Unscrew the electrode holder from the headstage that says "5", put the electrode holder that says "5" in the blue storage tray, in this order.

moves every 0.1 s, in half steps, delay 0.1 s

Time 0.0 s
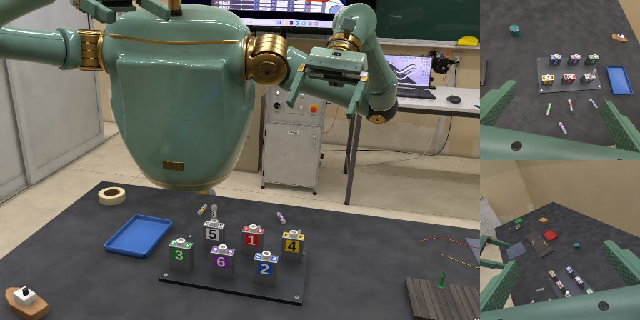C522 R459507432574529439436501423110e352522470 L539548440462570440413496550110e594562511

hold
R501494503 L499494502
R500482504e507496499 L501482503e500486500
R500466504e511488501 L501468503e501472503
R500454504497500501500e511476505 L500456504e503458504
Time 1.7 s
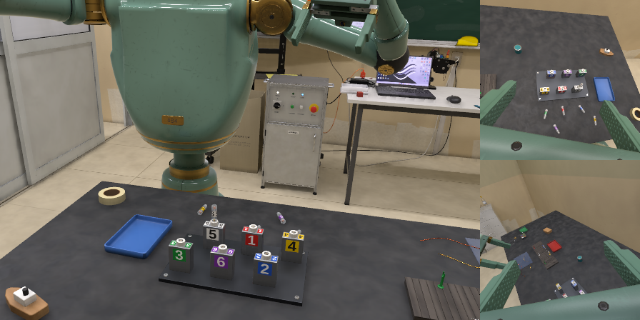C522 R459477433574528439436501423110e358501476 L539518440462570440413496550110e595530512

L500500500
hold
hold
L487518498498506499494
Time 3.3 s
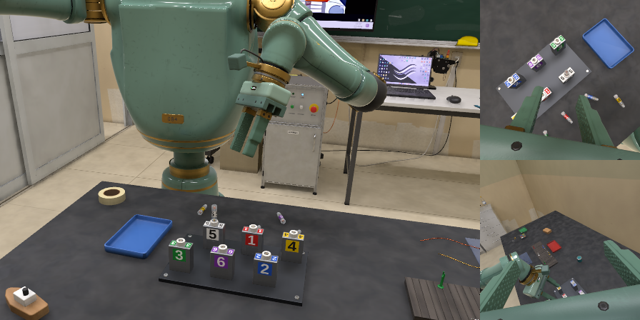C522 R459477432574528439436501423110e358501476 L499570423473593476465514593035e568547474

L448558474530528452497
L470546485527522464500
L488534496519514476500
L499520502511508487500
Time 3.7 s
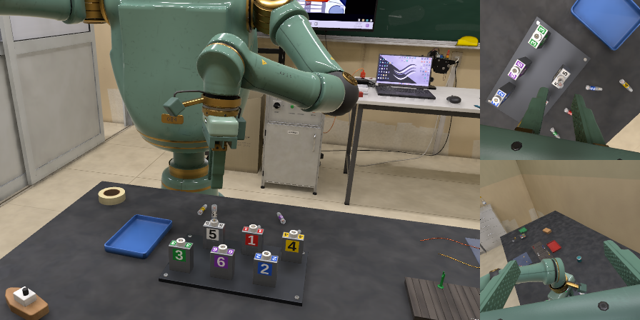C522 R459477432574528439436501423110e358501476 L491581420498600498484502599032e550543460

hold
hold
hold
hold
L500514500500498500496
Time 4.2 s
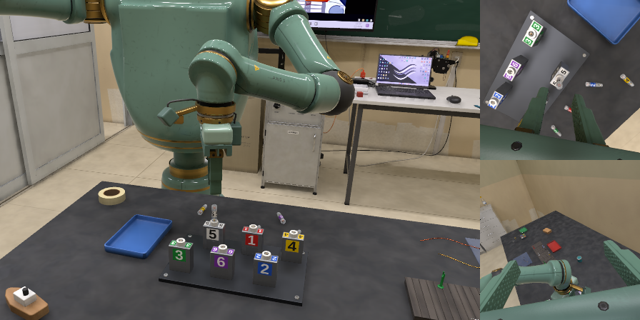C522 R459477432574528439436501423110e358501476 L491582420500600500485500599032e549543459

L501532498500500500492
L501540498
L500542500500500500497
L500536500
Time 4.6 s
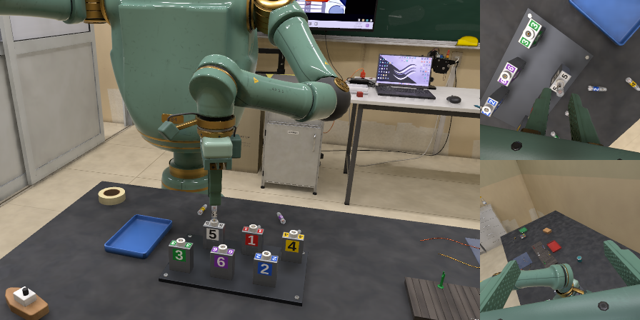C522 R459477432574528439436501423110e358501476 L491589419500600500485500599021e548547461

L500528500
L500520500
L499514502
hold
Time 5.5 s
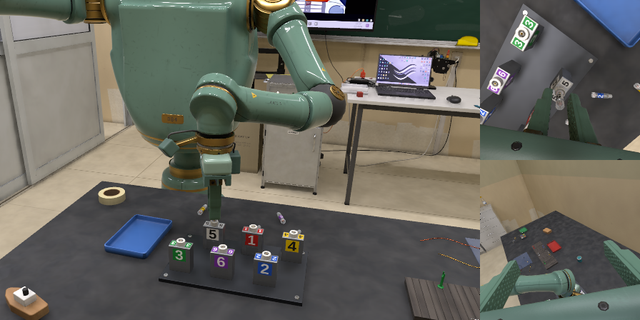C522 R459477432574528439436501423110e358501476 L491595419500600500485500599016e547551464

hold
L500500500500474500500
L500498500499430502500e502498501
L500498500501400503500
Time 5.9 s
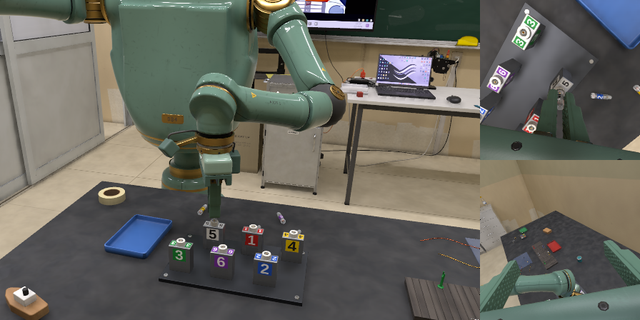C522 R459477432574528439436501423110e358501476 L491595419500600500477501597009e547551464

L500498500502392501500
L500498500500390500500
L500498500499390502500e505496498
L500498500499390502500
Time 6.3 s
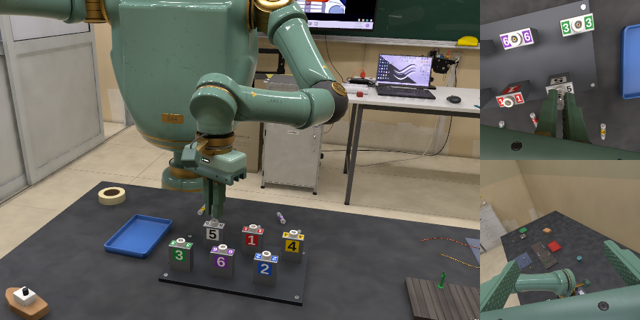C522 R459477432574528439436501423110e358501476 L491595419500600500410500543009e548549463

L500498500500390500500
L500498500500390500500
L499498502499390502500e504496497
L499498502499392502500
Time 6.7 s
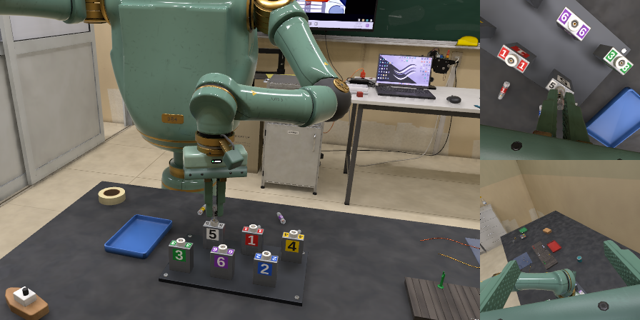C522 R459477432574528439436501423110e358501476 L491595419501600500408500462009e549547462

L497498501499390502500
L497498501501390503500
L498498499501392503500
L498498499499392502500e503496499
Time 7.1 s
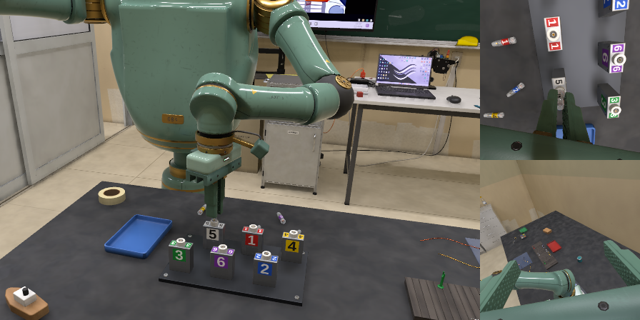C522 R459477432574528439436501423110e358501476 L491595419500600500457500410009e550545461

L498498499499390502500
L498498499499390502500
L498498499499390502500
L498498499499390502500
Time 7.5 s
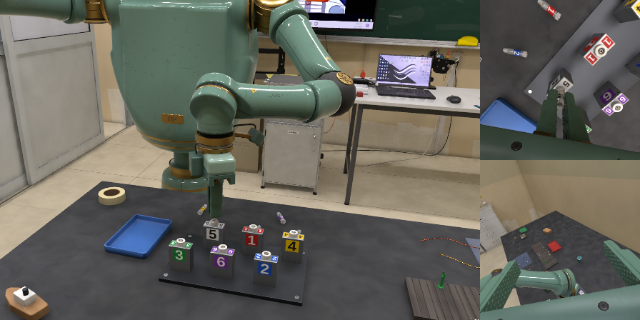C522 R459477432574528439436501423110e358501476 L491595420501600500547500412009e551543460

L498498499499392502500e503496499
L498498499499390502500
L498498499499390502500
L498498499499388502500
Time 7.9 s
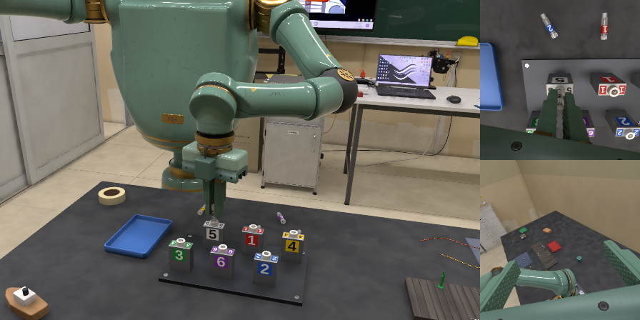C522 R459477432574528439436501423110e358501476 L491595420501600501597499476009e551541459

L498498499497390501500
L498498499497392501500e503496499
L499498497499390502500
L499498497499414502500
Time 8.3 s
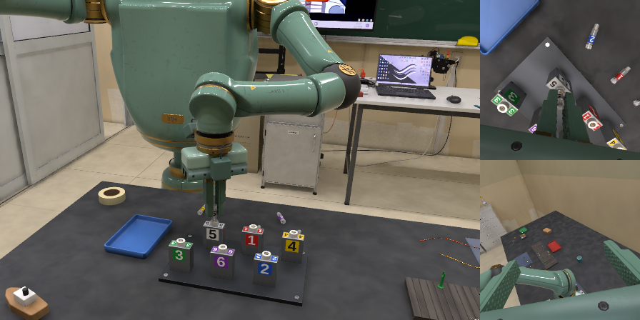C522 R459477432574528439436501423110e358501476 L491595420501600500583499556009e552539458

L498498499497458501500
hold
hold
hold
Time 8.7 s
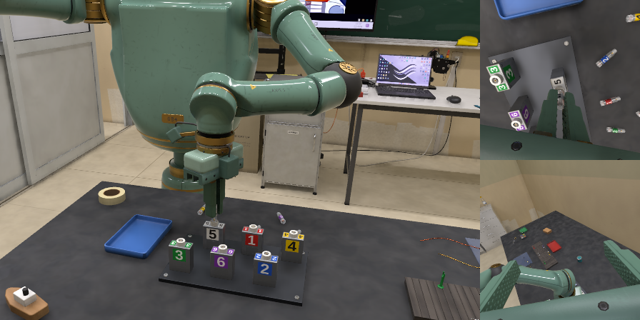C522 R459477432574528439436501423110e358501476 L491595420500600500563500577009e552539458

L500498500497502501515
hold
hold
L500500500500500500500
L500500500500526500500
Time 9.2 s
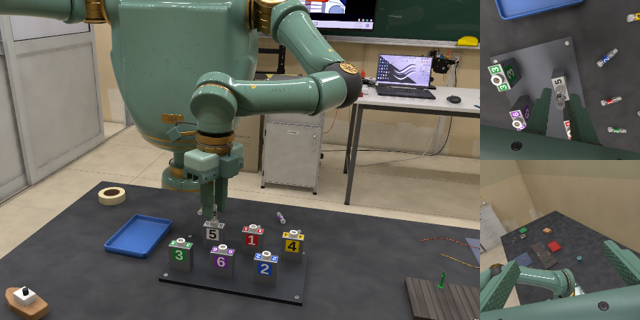C522 R459477432574528439436501423110e358501476 L491595419500600499564501577024e552539458

L499500502501570498500
L499500502501600498500
L500500500498608499500e496514507
L502500501498610499500
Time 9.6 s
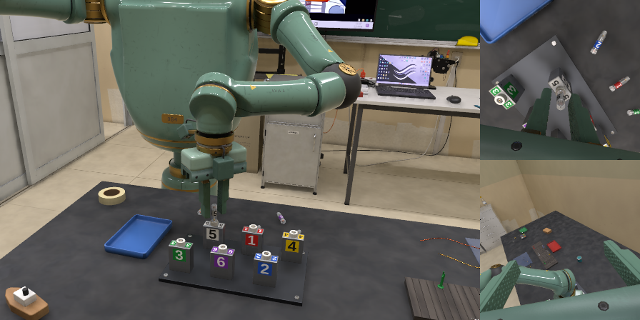C522 R459477432574528439436501423110e358501476 L491595419500600500591500542024e552540458

L501498503499610497500
L499498502501610498500
L500500500501610498500
L500500500498610499500e496514507
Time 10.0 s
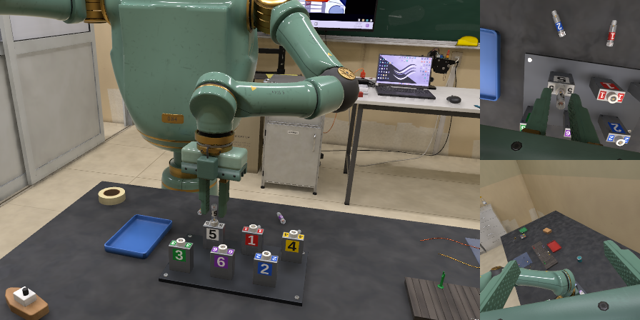C522 R459477432574528439436501423110e358501476 L491595420500600500592500460024e551542459

L500498500498610499500
L501500503501608498500
L500500500501610498500
L500500500498610499500
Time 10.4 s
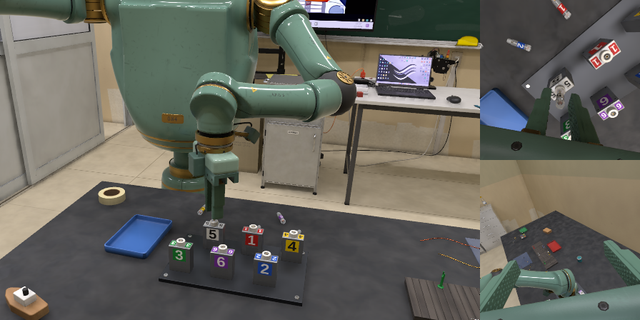C522 R459477432574528439436501423110e358501476 L491595419500600500532500405024e551544460

L500498500498610499500e496514507
L502498501498608499500
L501500503498610499500
L500500500499610497500
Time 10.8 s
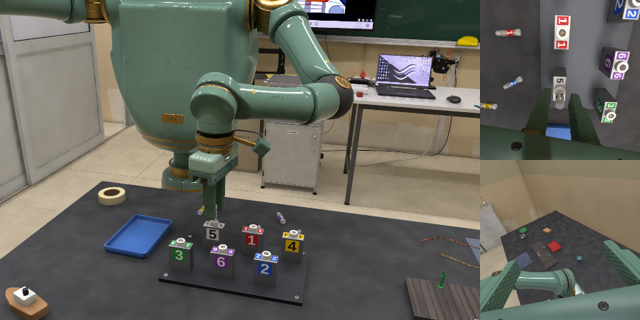C522 R459477432574528439436501423110e358501476 L491595419500600500451500413024e550546461

L500500500499610497500
L500498500500610500500e495512506
L499498502500610500500
L499500502498610499500
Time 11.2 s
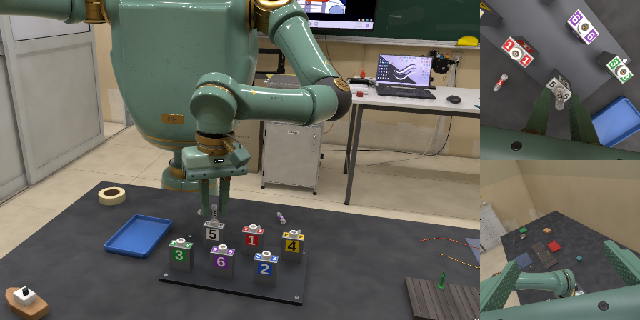C522 R459477432574528439436501423110e358501476 L491595419500600500401500488024e549548462

L500500500498608499500
L502500501499610497500e493510505
L502498501499610497500
L500498500500610500500
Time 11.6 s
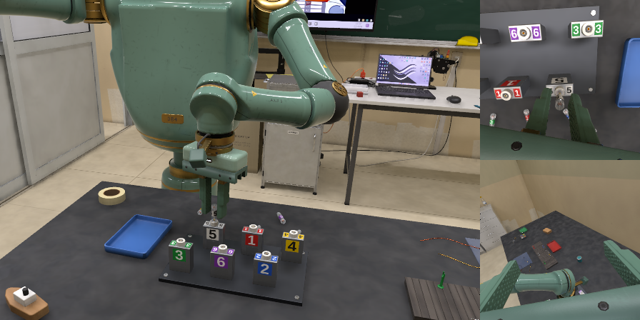C522 R459477432574528439436501423110e358501476 L491595419500600500424501565024e548550463

L499500502500610500500
L499500502500584500500e495510506
L500498500500540500500
hold
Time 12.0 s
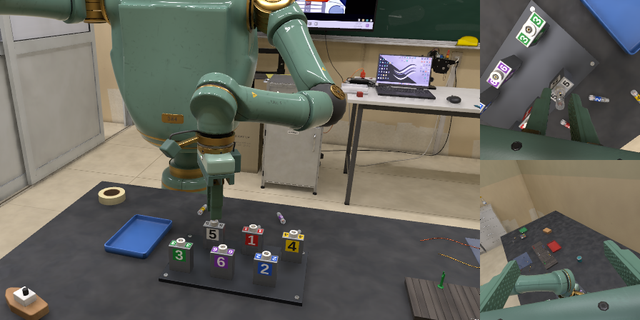C522 R459477432574528439436501423110e358501476 L491595419500600500483500599024e547551464

hold
L500500500500500500476
hold
hold
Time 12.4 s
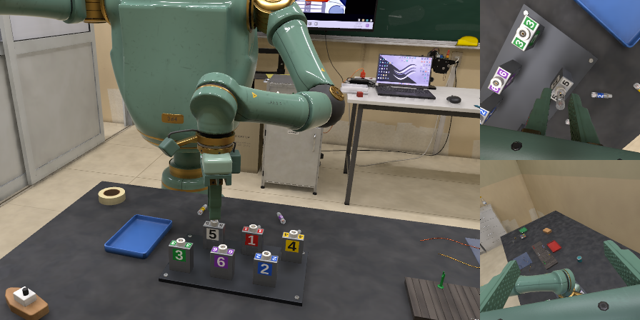C522 R459477432574528439436501423110e358501476 L491595419500600500485500599012e547551464

hold
L502498501498474499500
L502498501498430499500
L500498500500400500500
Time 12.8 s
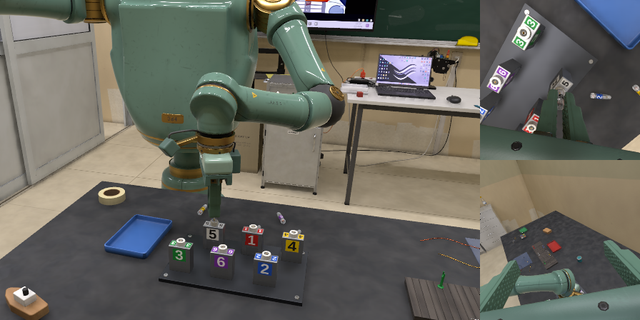C522 R459477432574528439436501423110e358501476 L491595419500600499470501595009e547551464

L500496500502392501500
L500496500500392500500e504494496
L500496500500390500500
L499496502499390502500
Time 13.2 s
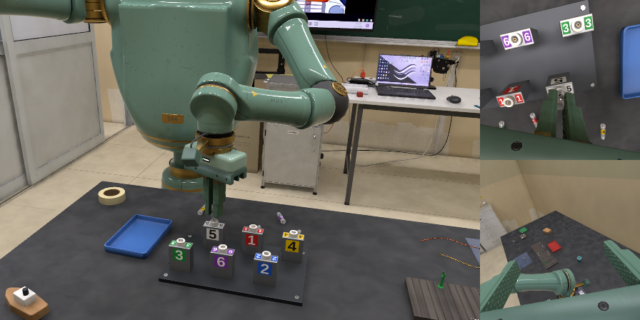C522 R459477432574528439436501423110e358501476 L491595419500600500415500552009e548549463

L499498502499390502500
L499498502502390501500e502494496
L499498502502390501500
L499496502499390502500
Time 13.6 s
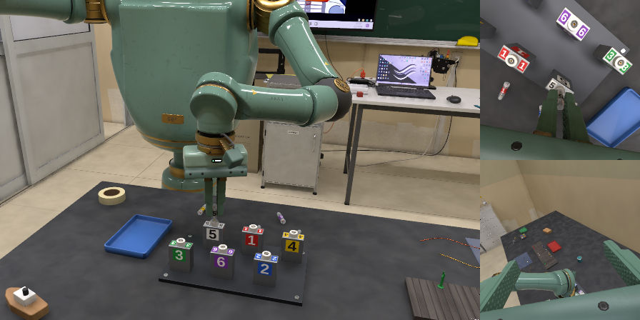C522 R459477432574528439436501423110e358501476 L491595419500600500404500472009e549547462

L499496502499390502500
L497496501501390503500
L497496501501390503500e503494499
L497496501499390502500
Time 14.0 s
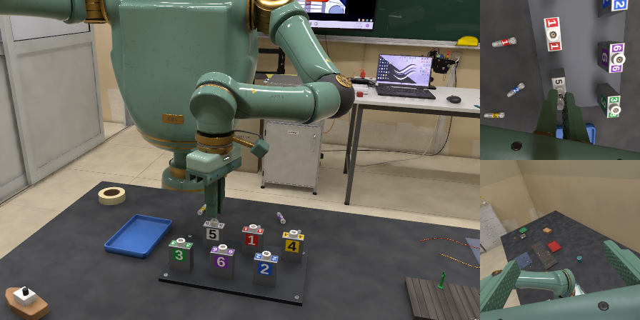C522 R459477432574528439436501423110e358501476 L491595419501600500466500406009e550545461

L497496501499390502500
L497496501500392504500
L498496499498390504500
L498496499499390502500e504496497
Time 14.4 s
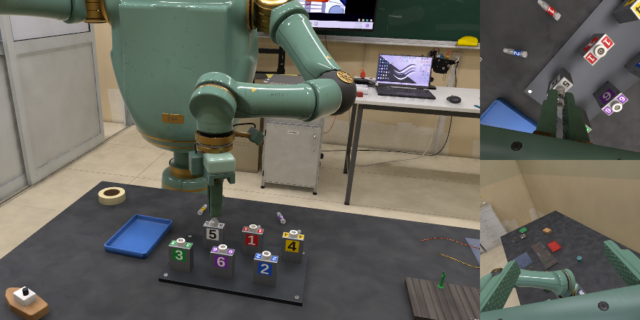C522 R459477432574528439436501423110e358501476 L492595420501600500538500407009e551543460

L498496499499390502500
L498496499498390504500
L498496499498390504500
L498496499499390502500
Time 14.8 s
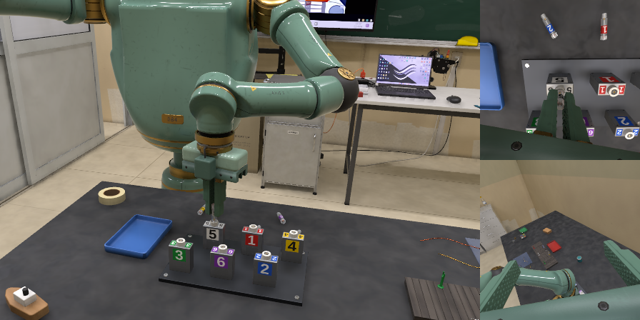C522 R459477432574528439436501423110e358501476 L491595420500600500597500476009e552541459

L498496499499390502500e501494498
L498496499497390501500
L498496499497390501500
L498496499499414502500
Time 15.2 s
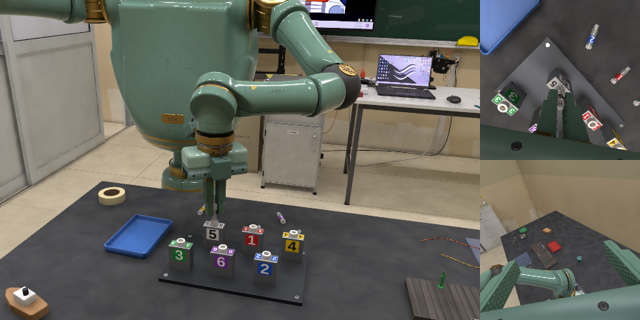C522 R459477432574528439436501423110e358501476 L491595420500600500588499547009e552539458

L500496500499458502500
hold
L500496500498500499500
hold
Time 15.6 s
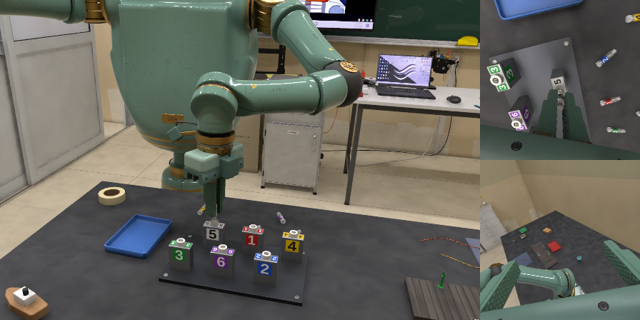C522 R459477432574528439436501423110e358501476 L491595420500600500564500577009e552538458

hold
L500496500498500499515
hold
hold
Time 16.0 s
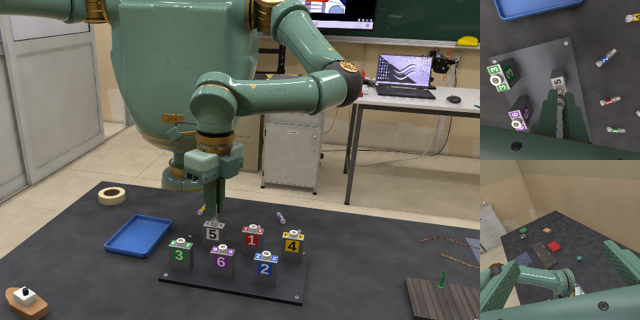C522 R459477432574528439436501423110e358501476 L491594419500600500564500577023e552538458

hold
L500502500500526500500
L500502500500570500500
L499502502500600500500
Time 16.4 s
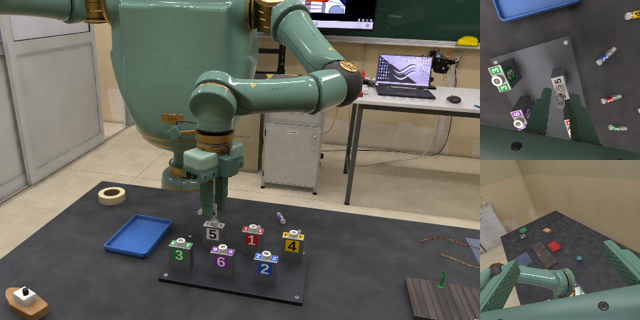C522 R459477432574528439436501423110e358501476 L491595419500600500575500566024e552539458

L499500502498608499500e496514507
L502500501498610499500
L502500501501608498500
L502500501499608497500
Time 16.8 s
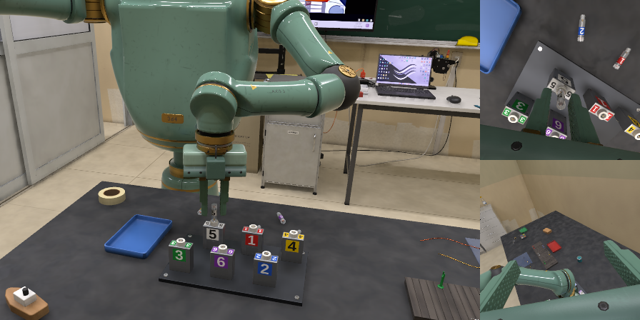C522 R459477432574528439436501423110e358501476 L491595419500600499600500490024e552541459

L499498502498610499500e496512504
L499498502500610500500
L500498500501610498500
L500500500499610497500
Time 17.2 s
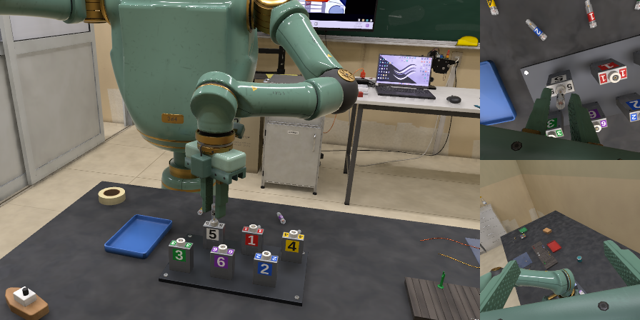C522 R459477432574528439436501423110e358501476 L491595419500600500568500427024e551543460

L500500500498610499500
L499500502498610499500e496514507
L499500502498608499500
L500498500499608497500
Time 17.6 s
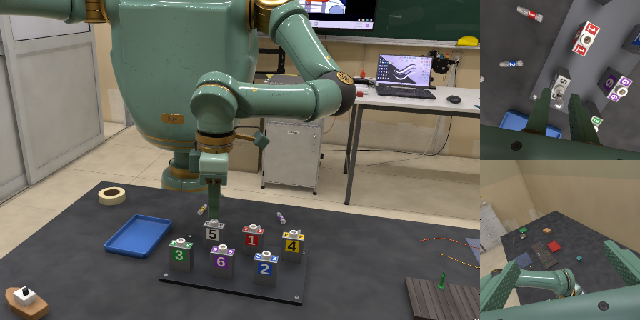C522 R459477432574528439436501423110e358501476 L491595419500600500481500402024e550545461

L502498501499610497500
L502498501500610500500e495512506
L502500501500610500500
L500500500498610499500
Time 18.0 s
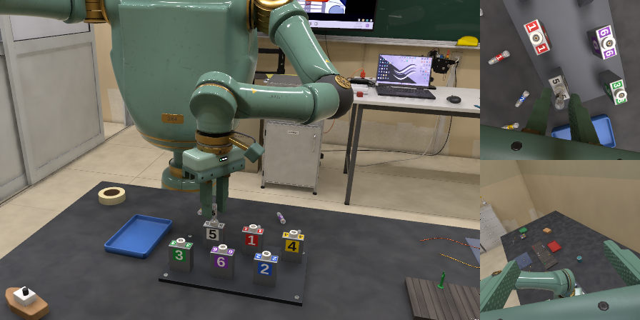C522 R459477432574528439436501423110e358501476 L491595419500600500420500440024e550546461

L500500500498610499500
L499500502498610499500
L499498502498610499500e493512505
L500498500499610497500
